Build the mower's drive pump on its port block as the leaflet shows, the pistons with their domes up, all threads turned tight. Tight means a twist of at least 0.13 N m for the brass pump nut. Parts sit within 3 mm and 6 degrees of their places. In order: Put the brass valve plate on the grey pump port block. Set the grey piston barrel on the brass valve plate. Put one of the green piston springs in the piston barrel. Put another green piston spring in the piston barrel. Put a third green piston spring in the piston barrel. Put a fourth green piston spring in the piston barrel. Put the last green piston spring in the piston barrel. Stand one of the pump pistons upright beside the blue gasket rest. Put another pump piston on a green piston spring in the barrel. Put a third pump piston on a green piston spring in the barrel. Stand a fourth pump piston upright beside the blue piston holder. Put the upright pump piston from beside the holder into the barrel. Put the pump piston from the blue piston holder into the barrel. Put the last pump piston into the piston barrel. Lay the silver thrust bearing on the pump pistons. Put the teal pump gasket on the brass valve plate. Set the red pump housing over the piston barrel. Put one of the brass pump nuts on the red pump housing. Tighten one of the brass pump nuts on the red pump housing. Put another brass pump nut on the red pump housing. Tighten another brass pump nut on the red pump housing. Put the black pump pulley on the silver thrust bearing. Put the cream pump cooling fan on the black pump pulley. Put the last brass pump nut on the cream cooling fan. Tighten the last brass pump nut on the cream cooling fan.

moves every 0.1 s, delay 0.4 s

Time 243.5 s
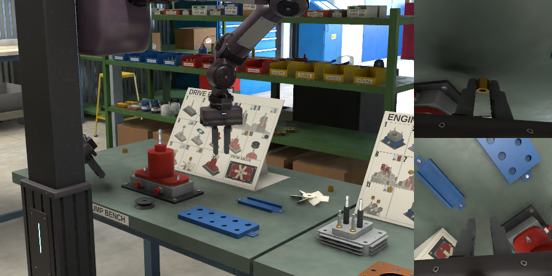C513 R510604647500600500402500479020e548495597 L416635699552580528453500588019e366535736

L499504498500500500513e495501497
Le497499498
hold
hold
hold
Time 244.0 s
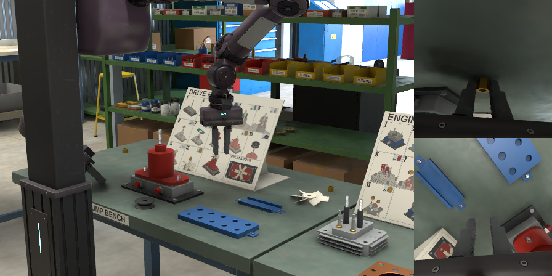C513 R510604647500600500402499479020e548495597 L417640699557577530454500589019e364538732

hold
hold
L499498499
L498495499e493497500
L496490498e487493500
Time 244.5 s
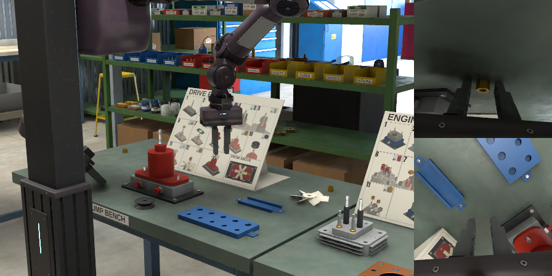C513 R510604647500600500402499479020e548495597 L417640699557577530454500589032e363538732

L494485496e484490499
L493482496e483489499
L493481496e482488499
L495484498e485490498
L497490498e490493498
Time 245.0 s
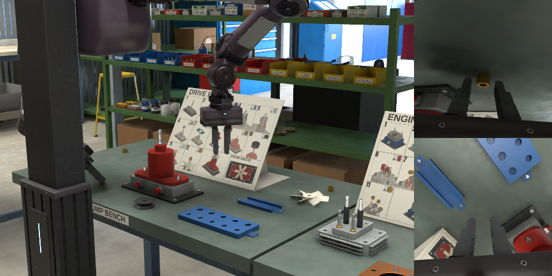C513 R510604647500600500402500479020e548495597 L416636698557577530454500589032e359535731

L499495498
L499498499
hold
hold
L500500499499502502503
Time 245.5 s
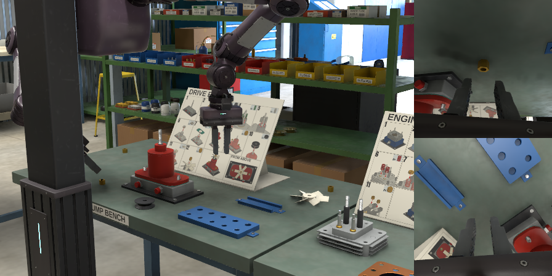C513 R510604647500600500402500479020e548495597 L413629697557577530454500589032e352531730

L500499499498504504500
L501498499496506508500
L502498499495509512500
L503497500494512514500
L503497500494513515500
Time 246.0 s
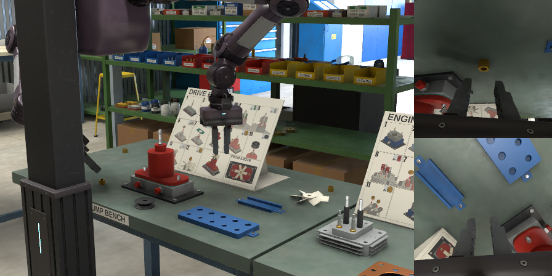C513 R510604647500600500402500479020e548495597 L413629697555579527456500590032e352529732

L503498500495513516500
L502500500495513517500
L502501501496513517500
L502502502497513517500
L502502503498512517500
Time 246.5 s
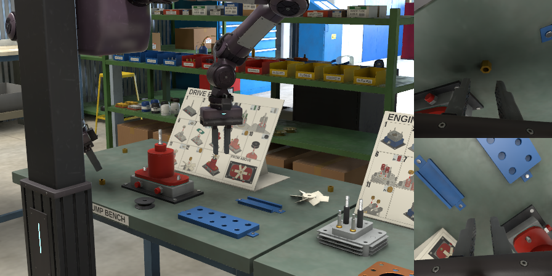C513 R510604647500600500402500479020e548495597 L415628697536593509476500597035e351517740

L501503504499511516500
L500503502500509512500
L500502501500505508500
L499501500500502504500
hold
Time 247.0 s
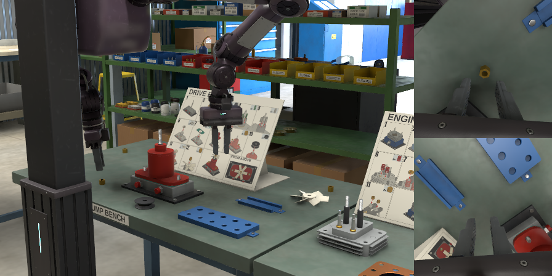C513 R510604647500600500402500479020e548495597 L416629698507600500500500600035e360519745

L499500499
hold
L500500499
hold
L500500499
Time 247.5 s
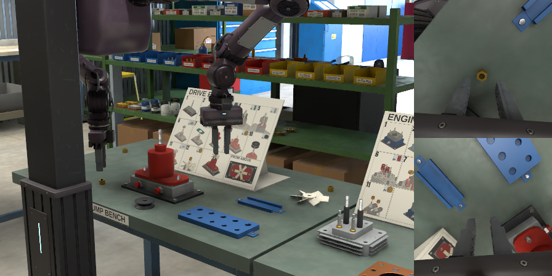C513 R510604647500600500402500479020e548495596 L416629699500600500504500600035e365522745

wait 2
L499503498
L499507498
L499513499
L500517499
L499516499e509507499
L499513499
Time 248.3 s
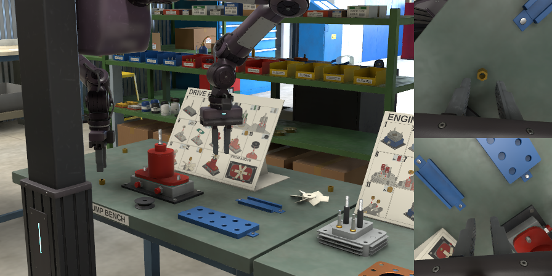C513 R510604647500600500402500479020e548495596 L417631698500600500504500600035e365523745

L500508500
L499504498
hold
hold
L499500500500500500477
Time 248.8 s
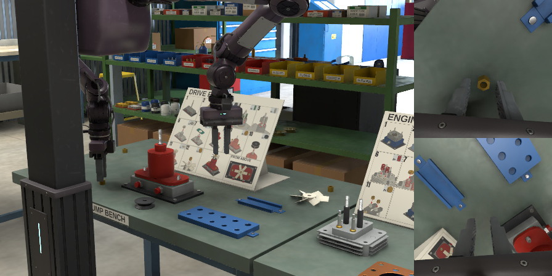C513 R510604647500600500402499479020e548495596 L417639698500600500504500600035e368527744

hold
hold
hold
hold
hold
hold
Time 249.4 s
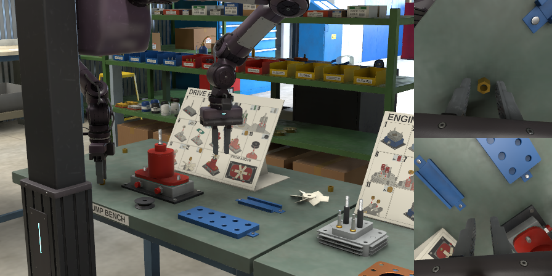C513 R510604647500600500402500479020e548495596 L417639698500600500504500600035e368527744

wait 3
L500496499
L502491499500499500500
L508483499501496500500
L516477497501492500500
L526474496500487500500
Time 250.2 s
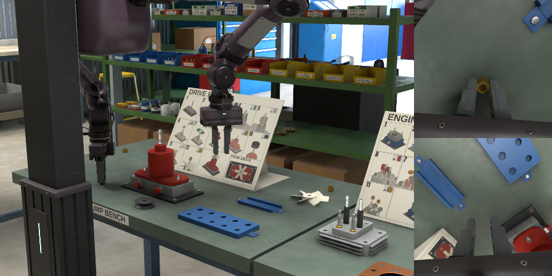C513 R510604647500600500402499479020e548495596 L417639698500600499504501600017e368527744

L535474495500483500500
L541477494500482501500e537519497
L544482493500482501500e544520495
L544488493500482500500e543519492
L539493493500484500500e539516491
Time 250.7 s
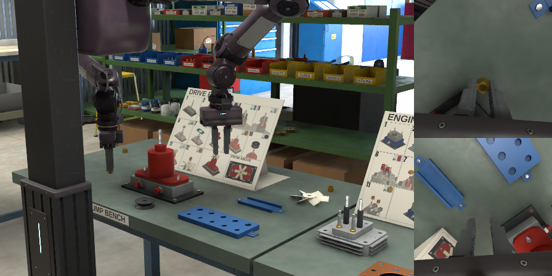C513 R510604647500600500402500479020e548495596 L428627697500600500485500599017e373529744

L529497495500488500500e532507496
L517500497500492500500e524498501
L507500499
hold
hold
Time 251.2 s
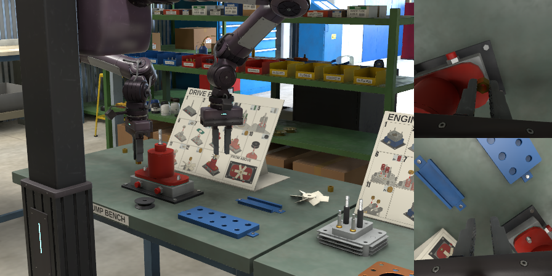C513 R510604647499600500402499479020e548495596 L450621693500600499457500590017e394538740

hold
L499500500
hold
hold
L498500501
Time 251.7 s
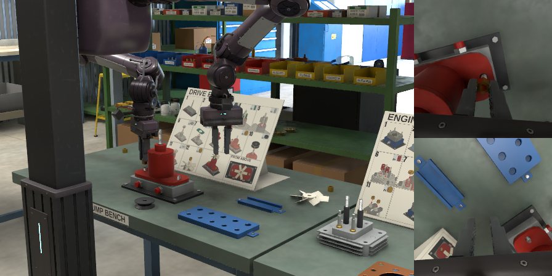C513 R510604647500600500402499479020e548495596 L452621693500600499454500589017e397537741

hold
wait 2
L499501499
L499502500
L499504500
L499505500
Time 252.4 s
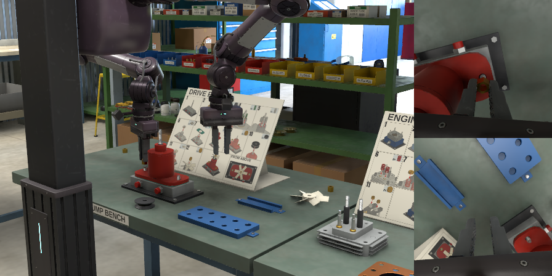C513 R510604647500600500402499479020e548495596 L452621693500600499454500589017e396537741

L499505500
L499505500
L498505500
L499505499
L499504499
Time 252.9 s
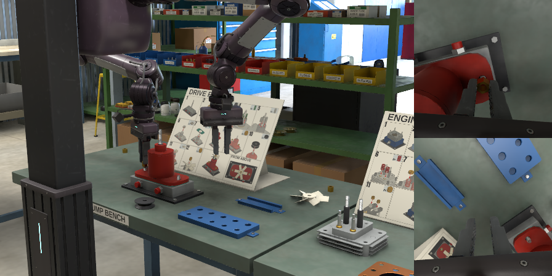C513 R510604647500600500402499479020e548495596 L452624693500600499454500589017e396537740

L499503500
hold
hold
L499504500501515499500
L499504500501531499500
